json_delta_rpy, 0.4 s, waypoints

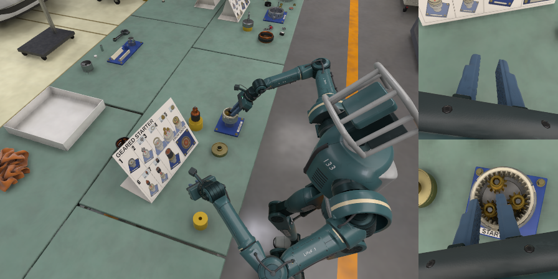R 444 -469 121, 58 10 -81, 16 -99 0, 21. L 590 40 183, 43 -55 -71, -78 -62 1, 21. Base. Camera 474 646 1171, 6 -65 -75, -100 -9 0

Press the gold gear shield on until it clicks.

{"right": {"position": {"x": -1.1, "y": 18.5, "z": 30.9}}, "left": {"rotation": {"roll": 0.1, "pitch": 0.1, "yaw": 0.1}}}
